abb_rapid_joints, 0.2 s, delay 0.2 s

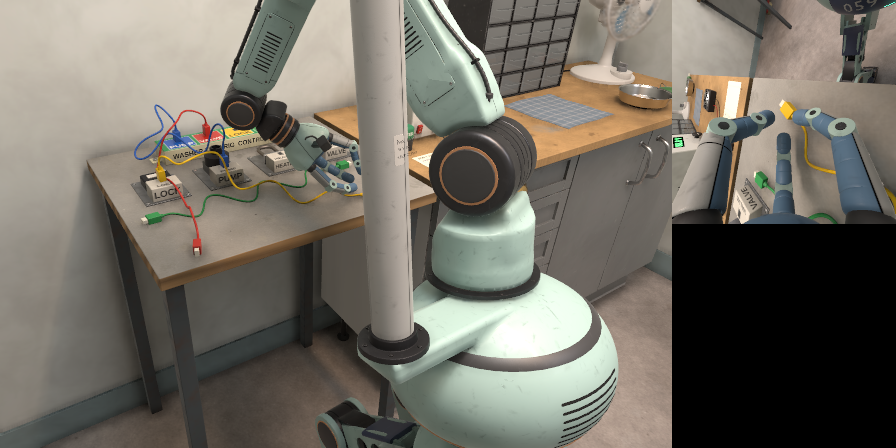R joints -23 25 117 -35 78 -15, 278 -9 850, -37 -71 -60, 28 54 -80, 25, tips 0 -21 146, 18 10 147, -17 10 146. Torso joints 161. Base. Camera -489 557 1317, 70 -49 -52, -56 -83 3
MoveAbsJ [-22.8,25.0,117.0,-34.9,77.5,-14.7], vmax, fine, tool0;
g_MoveTo 24.6;
Set_thumb [0.0,-20.6,146.4];
Set_index [17.9,9.7,146.7];
Set_middle [-17.3,9.6,146.2];
Set_torso [161.1];
Set_base [0.0,0.0,0.0];

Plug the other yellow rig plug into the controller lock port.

MoveAbsJ [-19.9,26.0,121.4,-37.6,72.1,-12.6], vmax, fine, tool0;
g_MoveTo 24.9;
Set_thumb [0.0,-20.0,146.9];
Set_index [17.7,9.3,146.7];
Set_middle [-17.5,9.8,146.3];
Set_base [0.0,-0.1,0.0];
